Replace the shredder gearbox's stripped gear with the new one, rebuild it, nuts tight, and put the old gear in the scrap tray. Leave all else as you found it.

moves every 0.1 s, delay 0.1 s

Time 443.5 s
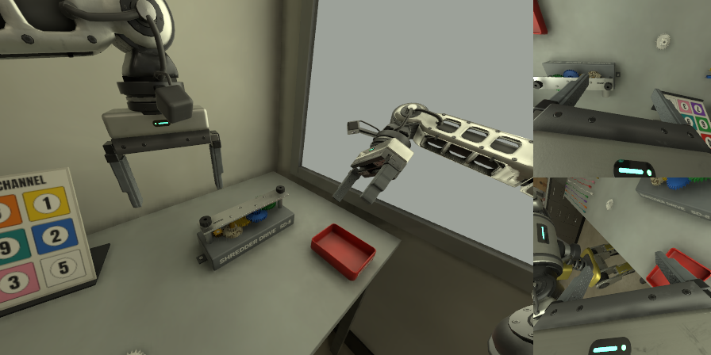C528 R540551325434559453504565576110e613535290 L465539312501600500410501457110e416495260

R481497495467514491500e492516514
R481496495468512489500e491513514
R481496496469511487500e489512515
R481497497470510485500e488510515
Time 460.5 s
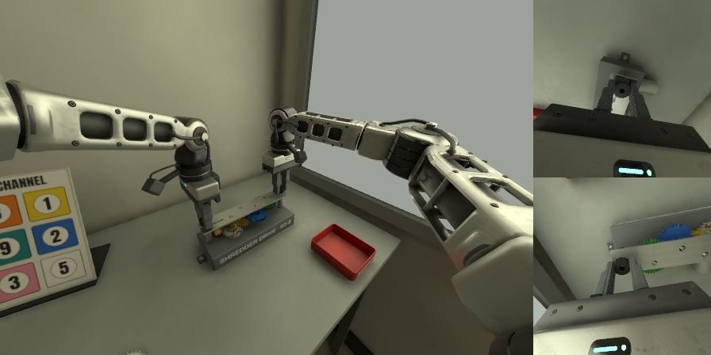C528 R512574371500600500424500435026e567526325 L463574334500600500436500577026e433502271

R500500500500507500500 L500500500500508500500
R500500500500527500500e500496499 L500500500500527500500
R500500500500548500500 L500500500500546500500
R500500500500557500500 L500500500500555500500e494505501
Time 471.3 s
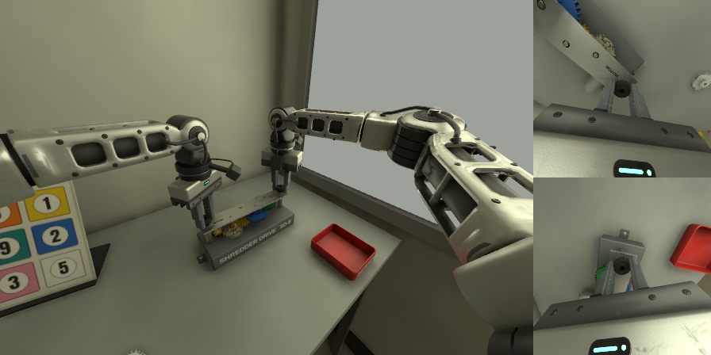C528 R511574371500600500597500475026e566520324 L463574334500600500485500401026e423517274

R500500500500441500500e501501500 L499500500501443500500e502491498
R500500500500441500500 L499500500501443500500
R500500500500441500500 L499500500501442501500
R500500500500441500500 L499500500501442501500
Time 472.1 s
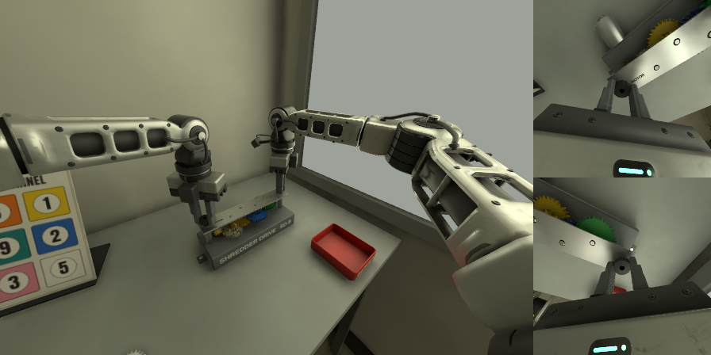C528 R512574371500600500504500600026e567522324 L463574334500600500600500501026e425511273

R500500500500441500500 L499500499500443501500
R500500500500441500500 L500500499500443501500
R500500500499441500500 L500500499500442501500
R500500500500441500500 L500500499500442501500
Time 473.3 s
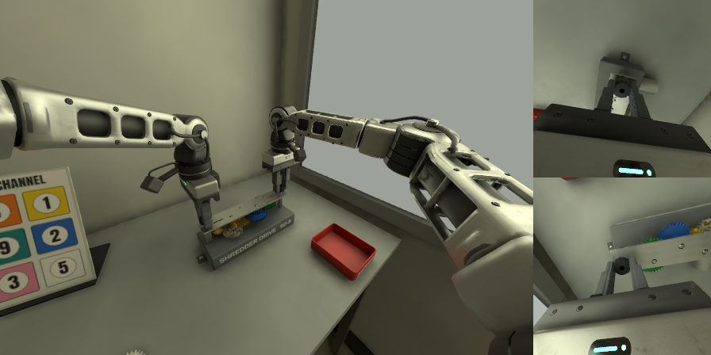C528 R511573371500600500423500436026e567524325 L463573334501600500436501577026e433501271

hold
hold
R500500500500502500510 L500500499500502500511
R500500500500507500500 L500500499500507500500
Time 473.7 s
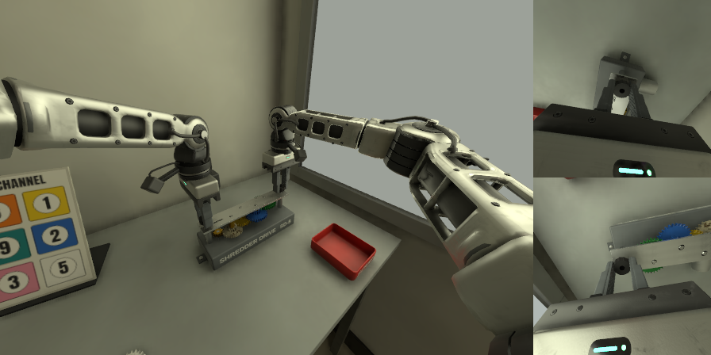C528 R511573371500600500423500437028e567524325 L463573334500600500437500577031e433501271

R500500500500524500500 L500500500500525500500
R500500500500543500500 L500500501500544500500
R500500500500551500500 L500500500500552500500
R500500500500553500500 L500500500500553500500
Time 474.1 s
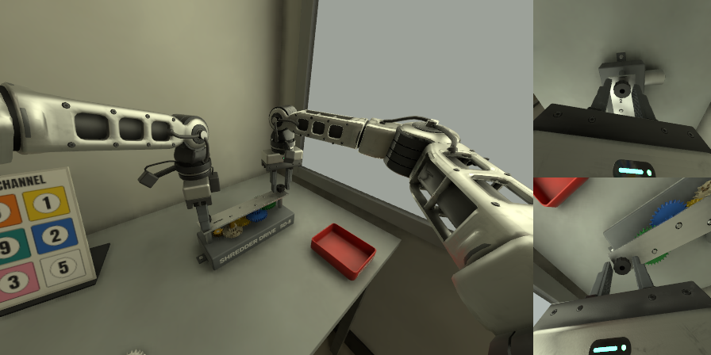C528 R512573371500600500401500486036e567524325 L463573334500600500487500599037e431504271

R500500500500553500500e499496500 L500500500499553500500
R500500500500553500500 L500500501499553500500
R500500500500553500500 L500500500500553500500
R500500499500553500500 L500500500500553500500
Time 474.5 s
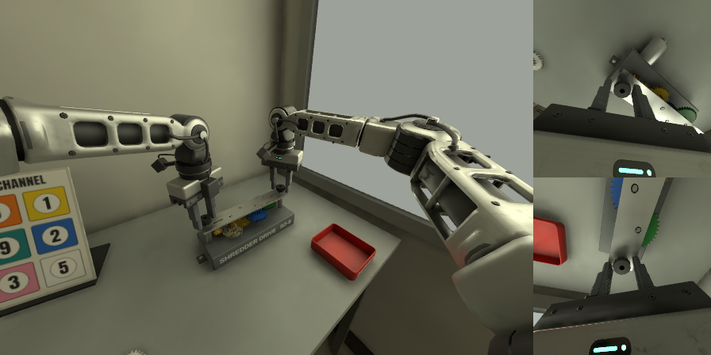C528 R512574371500600500421500561036e567523325 L463574334500600500562500579037e428508272

R500500500500553500500 L500500500500553500500
R500500500500553500500 L500500500500553500500
R500500500500553500500e500495499 L500501500500553500500
R500500500500553500500 L500501500500553500500
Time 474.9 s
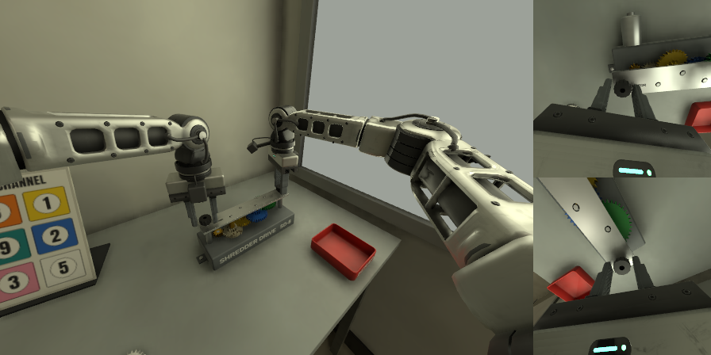C528 R512574371500600500489500599036e567523325 L463574334500600500599500510037e426511273

R500500500500553500500 L500500500500553500500e498503501
R500501500500553500500 L500500500500553500500
R500500500500553500500 L501500500500553500500
R500500500500549500500 L500500500499552500500
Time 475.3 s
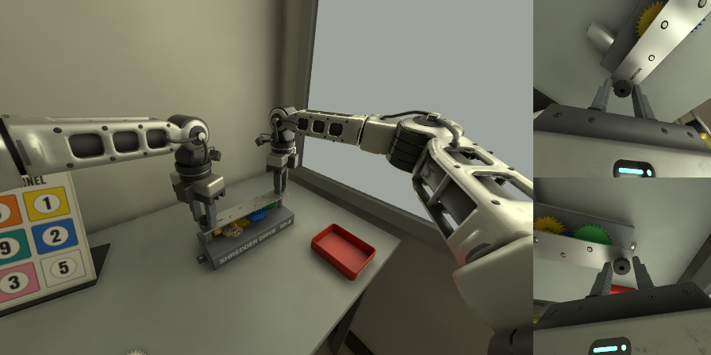C528 R512574371500600500563500577036e566522324 L463574334500600500577500436037e424513273

R500500500500531500500 L500500500500553500500
L500500500500549500500
L500500500500531500500
hold
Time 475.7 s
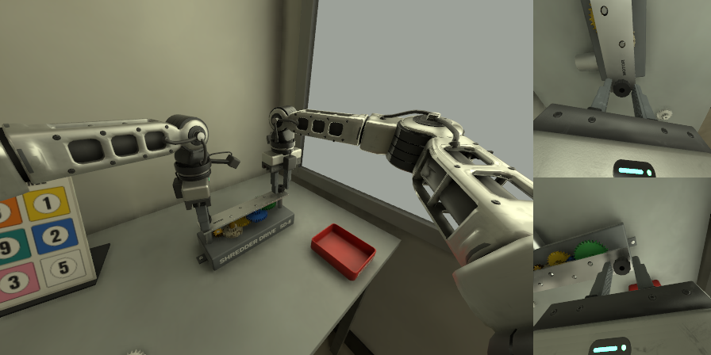C528 R512574371500600500582500557036e566522324 L463574334500600501521501402037e423516274

R500500500500500500500
hold
R500500500500500500464 L500500500500500500464
R500500500500498500500 L500500500500498500500
R500500500500493500500 L500500500500493500500
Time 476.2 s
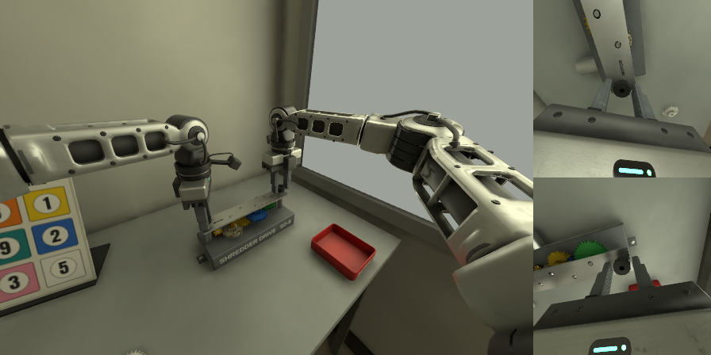C528 R512574371500600500582500557026e566522324 L463574334500600501520501402026e423516274

R500500500500476500500 L500500500500476500500
R500500500500457500500 L500500500500457500500
R500500500500449500500e501499499 L500500500500449500500
R500500500500447500500 L500500500500447500500e505491499
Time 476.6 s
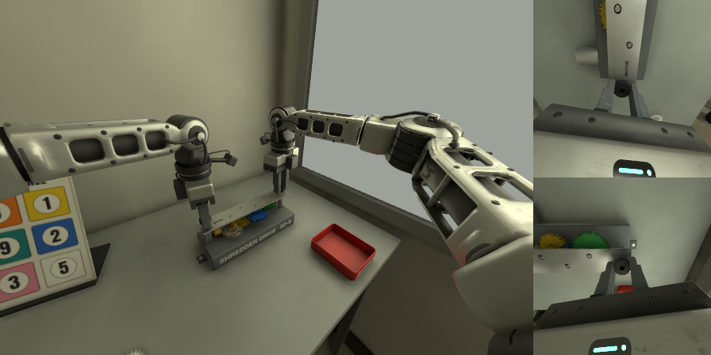C528 R512574371500600500549500587026e566522324 L463574334500600500561500421026e424514274

R500500500500447500500 L500500500500447500500
R500500500500447500500 L500500500501447500500
R500500500500447500500 L500500500501447501500
R500500500500447500500 L500500500500447500500
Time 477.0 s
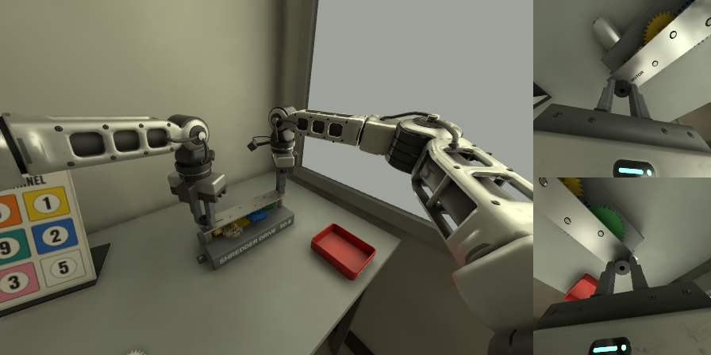C528 R512574371500600500472500596026e566523325 L463574334500600500599500488026e426511273

R500500500500447500500 L500500500500447500500
R500500500500447500500 L499500500500447501500
R500500500500447500500 L499500500500447500500
R500500500500447500500e500499500 L499500500501447500500e507490499
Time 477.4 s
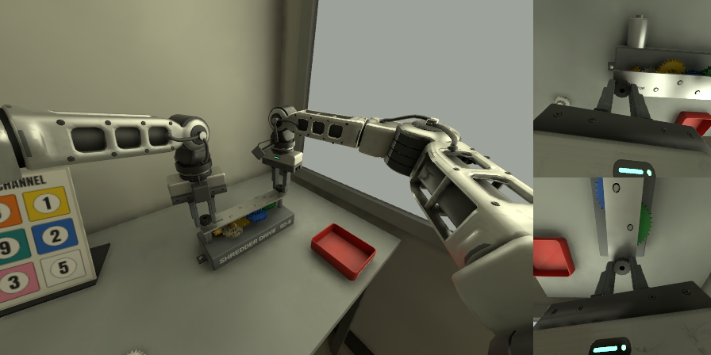C528 R512574371500600500411500546026e567524325 L463574334500600500578500563026e427508273

R500499500500447500500 L499500500500446501500
R500499500500447500500 L499500500500446501500
R500499500500447500500 L499499500501447500500
R500498500500450500500 L499499500501448500500
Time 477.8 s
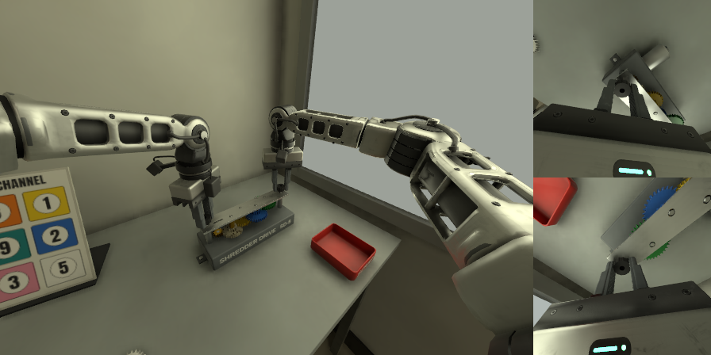C528 R512573371500600500405500469026e567525325 L463574334500600500508500600026e430504272

R500499500500469500500 L499499500500447500500
R500500500500489500500 L499499499500450500500
L499499499500469501500
L499499499
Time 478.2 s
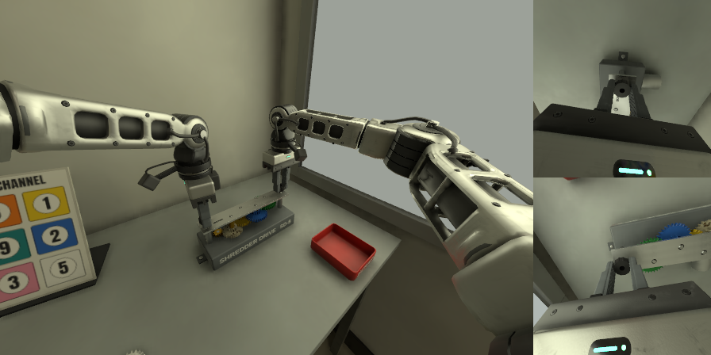C528 R512573371500600500423500436026e567525325 L463573334501600500439500579026e433501271

hold
L499499499499500500500
hold
hold
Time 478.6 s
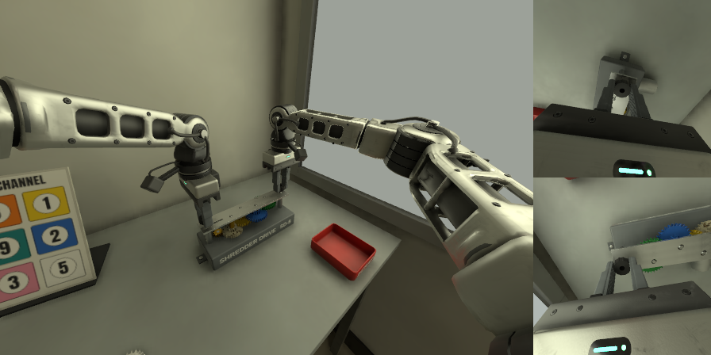C528 R512573371500600500423500436026e567525325 L463573334500600500436500577026e433502271

R500491500 L499491499
R502484500500502500500 L499483498500501500500
R510487501500508500500 L497485492500504500500
R521497503500515500500 L494496483500508500500
